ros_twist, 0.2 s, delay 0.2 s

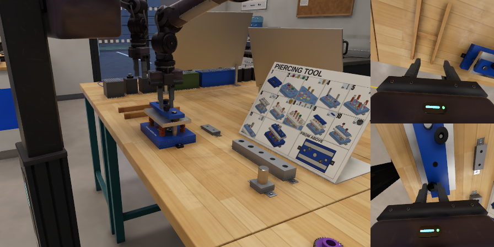R 291 -65 137, 0 0 -100, 96 -29 0, 25. L 369 271 190, 1 0 -100, 1 -100 0, 60. Base. Camera -219 -888 403, 55 77 -33, 81 -58 -1

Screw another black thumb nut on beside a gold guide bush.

right_twist: {linear: {x: 0.000, y: 0.000, z: 0.000}, angular: {x: 0.01, y: 0.00, z: -0.69}}
right_gripper: {position: 0.010}
left_twist: {linear: {x: 0.000, y: 0.000, z: 0.000}, angular: {x: 0.00, y: 0.00, z: 0.00}}
left_gripper: {position: 0.060}
cmd_vel: {linear: {x: 0.000, y: 0.000}, angular: {z: 0.00}}
